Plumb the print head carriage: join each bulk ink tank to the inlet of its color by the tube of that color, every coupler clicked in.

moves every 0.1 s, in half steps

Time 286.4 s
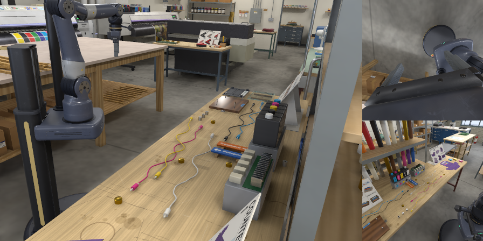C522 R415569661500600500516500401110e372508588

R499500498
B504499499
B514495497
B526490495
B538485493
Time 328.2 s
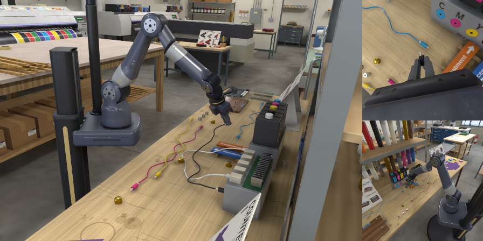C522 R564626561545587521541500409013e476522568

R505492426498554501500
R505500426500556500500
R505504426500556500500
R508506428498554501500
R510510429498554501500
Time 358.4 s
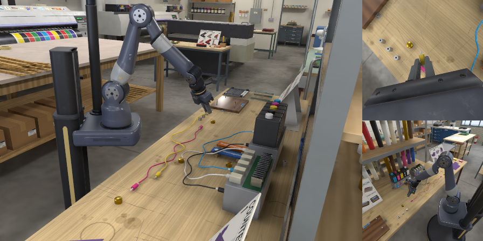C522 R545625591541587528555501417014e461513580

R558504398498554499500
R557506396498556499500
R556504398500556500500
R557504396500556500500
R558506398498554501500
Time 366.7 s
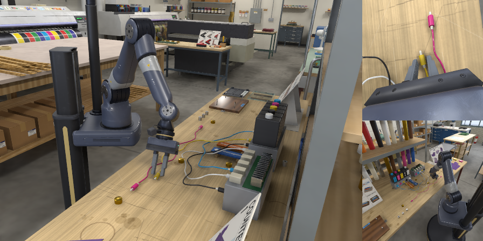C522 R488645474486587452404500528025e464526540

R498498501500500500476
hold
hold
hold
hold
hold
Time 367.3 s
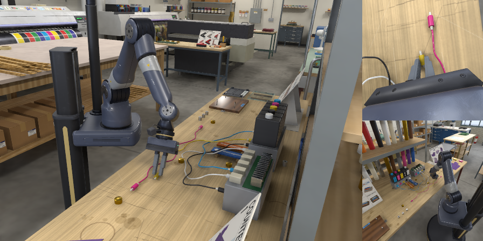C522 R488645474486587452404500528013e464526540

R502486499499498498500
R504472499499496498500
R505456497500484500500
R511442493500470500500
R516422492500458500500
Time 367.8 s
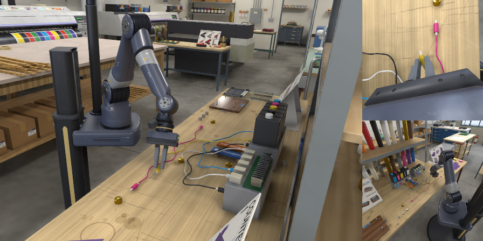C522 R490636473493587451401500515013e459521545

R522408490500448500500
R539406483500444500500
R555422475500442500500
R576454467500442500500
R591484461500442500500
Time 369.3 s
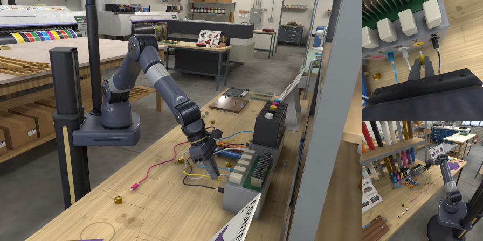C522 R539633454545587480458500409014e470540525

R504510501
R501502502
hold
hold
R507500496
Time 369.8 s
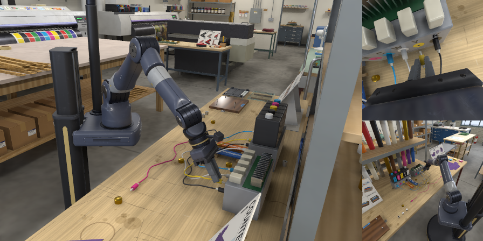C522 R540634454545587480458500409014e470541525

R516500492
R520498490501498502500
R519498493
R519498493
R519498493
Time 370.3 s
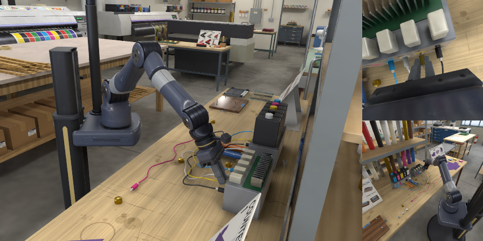C522 R545634451544587480459500409014e473545523

R524498489
R528498488
R522498490
hold
R507498496
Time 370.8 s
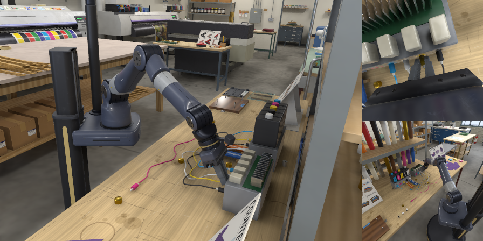C522 R547634451543589482459501409014e475548522

R500498500
R498498501
hold
hold
R501498502499500498511
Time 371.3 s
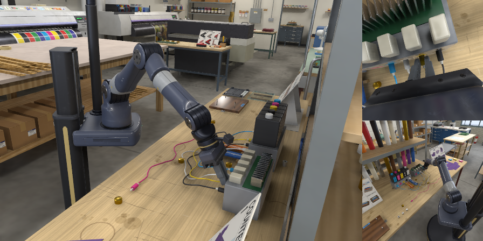C522 R547634451544587480459500409015e474547523

hold
hold
hold
hold
hold
R489488505
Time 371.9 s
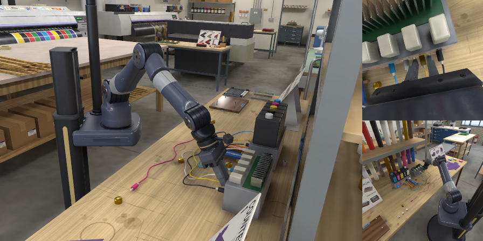C522 R546634451545587480459500409025e474546523

R478478512500498500500
R464462528500488500500
R455454549500476500500
R458458577500468500500
R469470603500464500500
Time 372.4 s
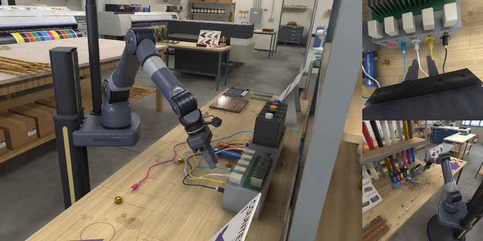C522 R537624464548587489478500403025e466534530

R484484620500464500500
R496496625500462500500
R500502624500462500500
R500504626502460499500
R500502626502460499500
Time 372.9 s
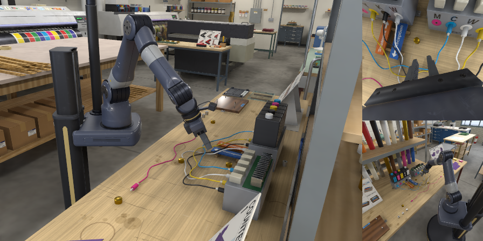C522 R535624498549587506513500401025e462523544

R501502628500462500500
R498502627500462500500
R498502627502460501500
R498504625502462501500
R498504625502462499500
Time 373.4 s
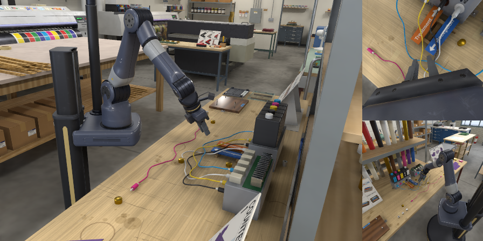C522 R535625532544587523547500412025e461517556

R498502625500462500500
R498502625500460500500
R498502625502460499500
R497502621502462499500
R497502623502462499500
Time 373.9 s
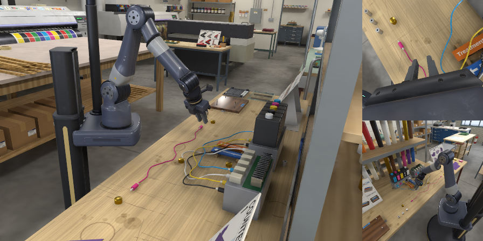C522 R534626566533587537576500435025e461514567

R496506619502464499500
R498516608502466499500
R499526591500470500500
R500532564500478500500
R502534539502488499500
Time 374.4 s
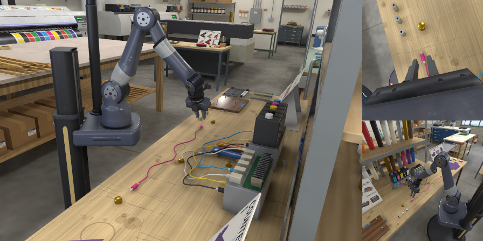C522 R534632591522587545590500457025e467516575

R501530520
R501522510
R501512502500500500500
hold
R500498500
hold
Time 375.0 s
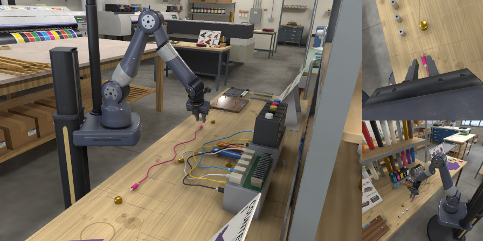C522 R534636593521587545591500458025e472518575

hold
hold
R498510501500498500500
R498520501
R498528501
R498528499
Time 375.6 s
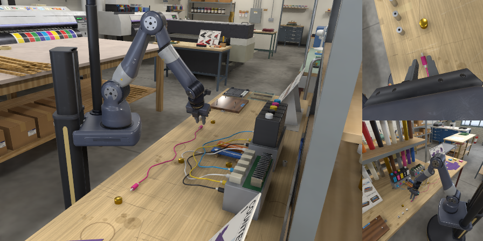C522 R534640593521587546591500459025e475520574

R498524501
R500518500
R499512498
R499506498
R498504501
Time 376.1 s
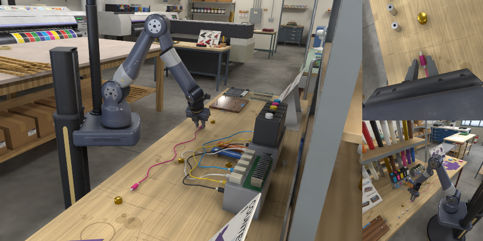C522 R534645593521587546591500459025e479522574

R498502501500498500500
hold
R499498498500500500476
hold
hold
hold
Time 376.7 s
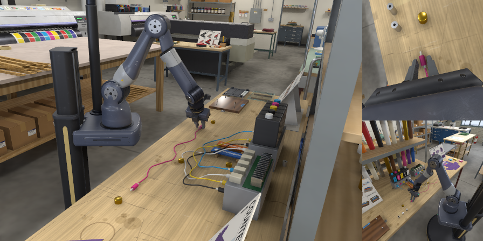C522 R534645593520587546591500459025e479523574

hold
hold
hold
hold
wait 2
R499486498
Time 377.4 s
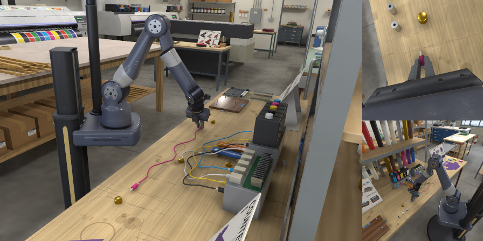C522 R534645593520587546591500459013e479523574

R503474497500504500500
R507462494500514500500
R510452491500526500500
R517436485500540500500
R527422478500552500500
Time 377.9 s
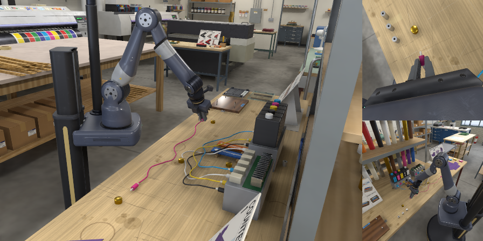C522 R538631590531587539579500438013e469517576

R539428467500556500500
R552442455500556500500
R564468446500556500500
R570488438500558500500
R572500435500558500500
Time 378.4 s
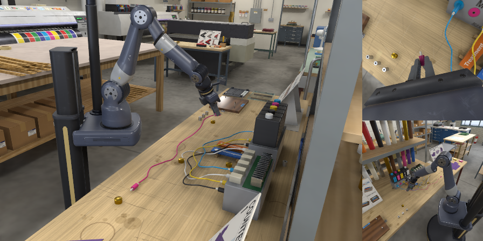C522 R554621577546587518536501407013e464514577

R568506436498556501500
R567510435498556501500
R569510434499558498500
R568516436499558498500
R564522444500554500500
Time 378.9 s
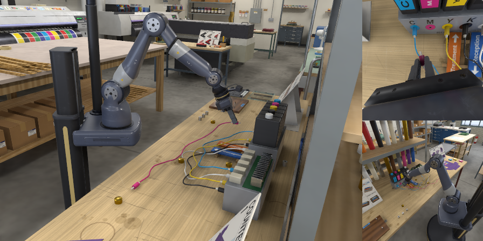C522 R573625559549587492483500401013e477521575

R554528453500548500500
R544532462498542501500
R533532475498526501500
R525530483500512500500
R518522489
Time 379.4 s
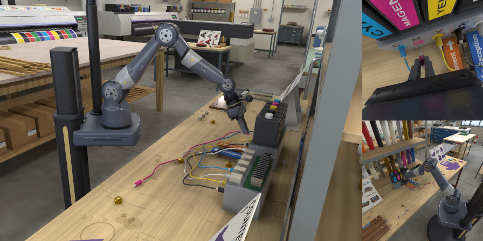C522 R583632552544587480459500409013e490531573

R513514493
R505508497
R499502498
hold
hold
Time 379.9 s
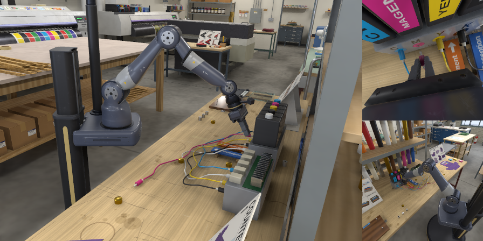C522 R585635551545587480459500409013e492533573

R507498494
R518498489499500498500
R522498488
R518496491
R516496492
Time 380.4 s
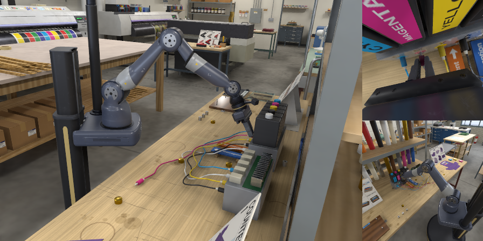C522 R590635548545587480459500409013e494536572

R516498492
R524498488
R526496487
R526496487
hold
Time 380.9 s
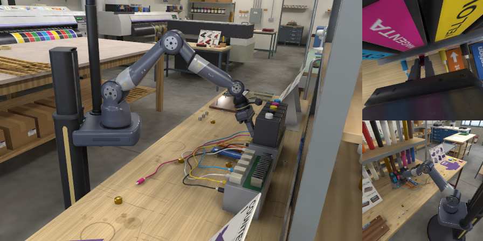C522 R592634547543588480459500409013e496538571

R507500496
R498500501
R496500501
hold
hold
R498500499500500500511
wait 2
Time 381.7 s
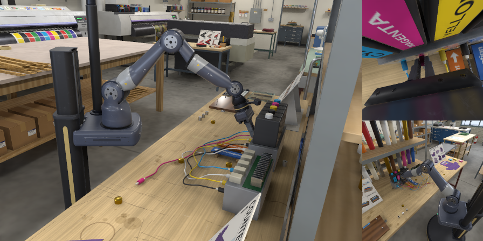C522 R592634547545587480459500409013e496537571

hold
hold
hold
hold
hold
R489488505
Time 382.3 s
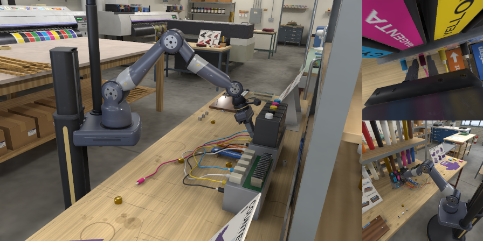C522 R591634547545587480459500409024e496537571

R477476508500504500500
R455462508500514500500
R435454503500526500500
R412456482500536500500
R399470454501540502500
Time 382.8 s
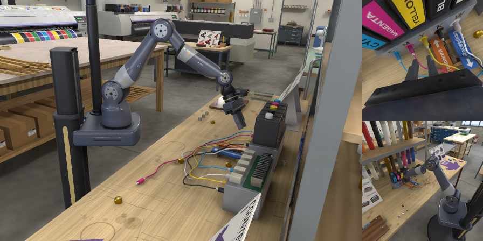C522 R575624546540587470440500420024e484527574

R395484433501542502500
R399496423500542500500
R402504418498542501500
R401504417499542502500
R400502419501542502500
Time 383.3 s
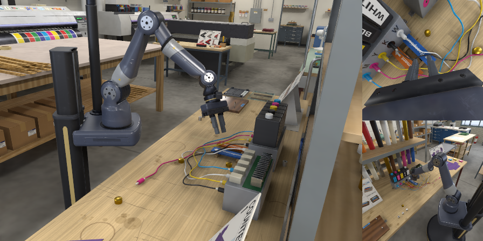C522 R548624524525587457414500449024e472519570

R399504417500544500500
R402504420500542500500
R400502419501542502500
R403502422499542502500
R400504421498544501500
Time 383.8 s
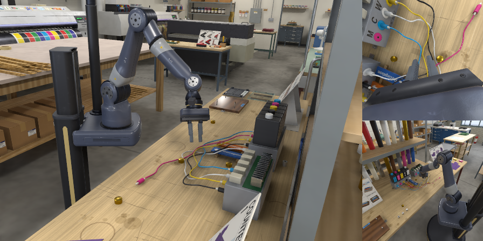C522 R521625503507587451401500487024e464517563

R400502421498544501500
R398502421501542502500
R401502423501542502500
R403504424498542501500
R403506424498542501500
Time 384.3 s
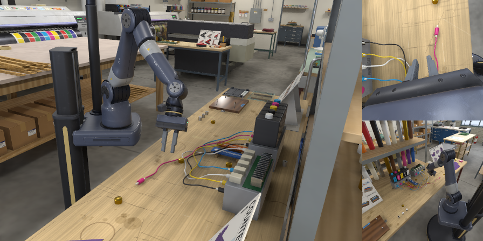C522 R497626483489587452403500523024e459517554

R403508424498542501500
R416516433501538502500
R428526440501532502500
R451532457498522501500
R470532473498512501500
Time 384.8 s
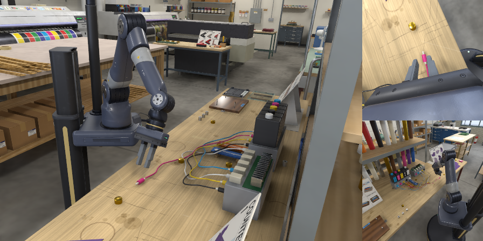C522 R475632465473587458416500554024e457522541

R483528484498506501500
R491522490
R497512495500500500500
hold
hold
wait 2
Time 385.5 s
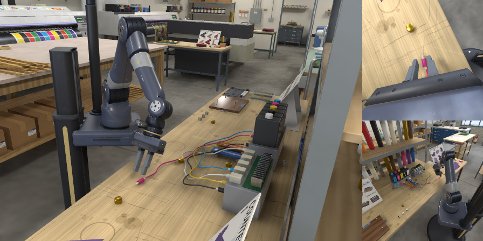C522 R473636463473587458417500555024e458525537

R501498502
hold
R501500502
R501500502
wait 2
R503508503
R504518507500502500500
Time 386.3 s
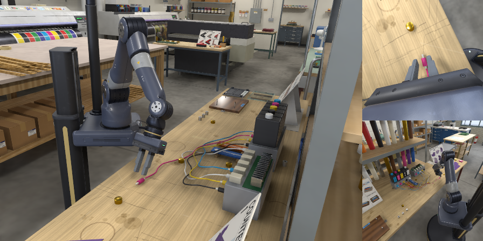C522 R474638464473587458417500555024e458525537

R504526509
R504528507
R501526504
R501520502
R500514500
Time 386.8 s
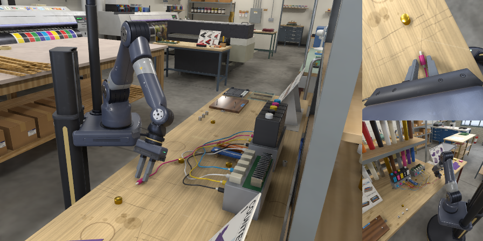C522 R475645465472587459417500556024e461528534

R500508500
hold
hold
R499498502500500500476
hold
hold
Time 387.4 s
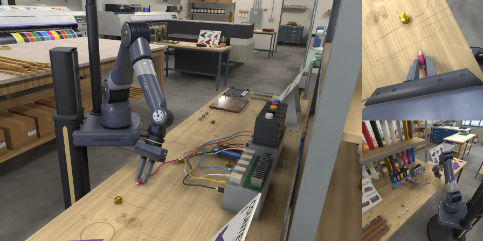C522 R475645465472587459417500556020e461529533

hold
R500500500
hold
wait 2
R501486502
R502472501500498500500
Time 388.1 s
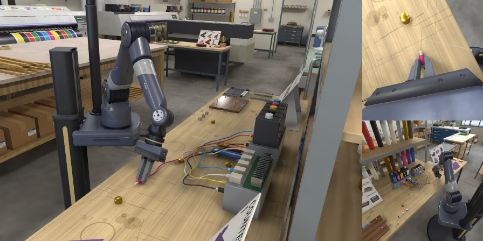C522 R475644465472587459417500556013e461528534

R504452501500488500500
R508436500500476500500
R511412501500462500500
R513396503502454499500
R516384504502452499500
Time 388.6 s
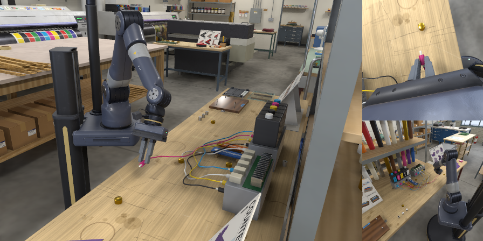C522 R477624465484587453405500532013e452518546

R524388504500452500500
R549406512500450500500
R575432524502450499500
R599468530502450499500
R611500535500452500500
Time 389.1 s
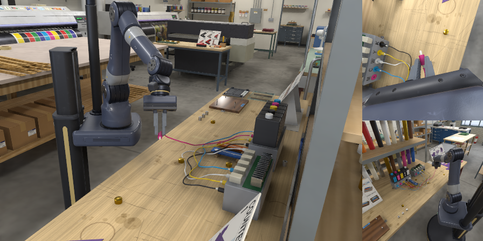C522 R493603470507587452401500485013e446512559

R613518536500452500500
R613522536502450499500
R613524536502450499500
R616524538502450499500
R611528537502450499500
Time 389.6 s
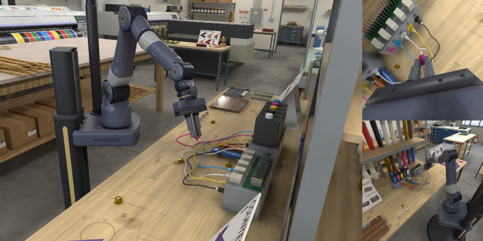C522 R525608480527588461418499442013e456516555

R606536534501452498500
R600554525501452498500
R583570515500452500500
R559574505500458500500
R536568497500468500500
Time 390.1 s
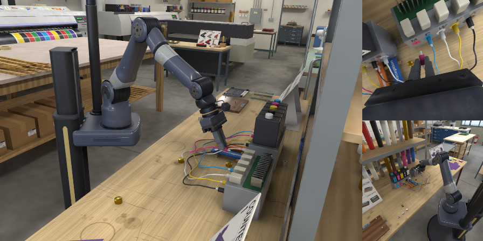C522 R549623486541588477451500413013e471526546

R521558494500480500500
R513546494500492500500
R509532496
R505522497
R502510499
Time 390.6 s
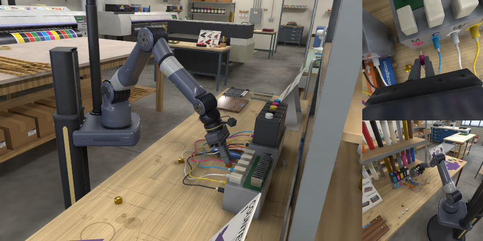C522 R554634485543588481459500409013e477533541

hold
hold
hold
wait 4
R509498496499498498500
R518498491499496498500
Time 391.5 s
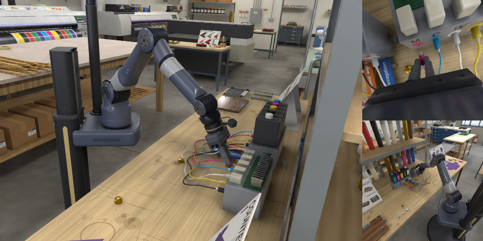C522 R555635484543588481460500409013e477534540

R520498490
R518498491
R518498491
R519498493
R522496490499500498500
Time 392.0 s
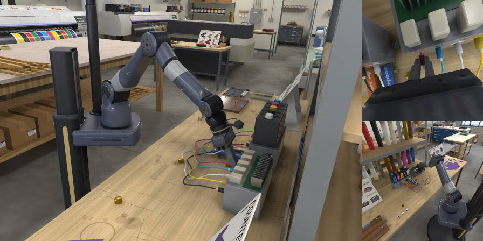C522 R559635482543588482461500408013e480537538

R526496489
R524496489
R514496492
R505498497
R496498501
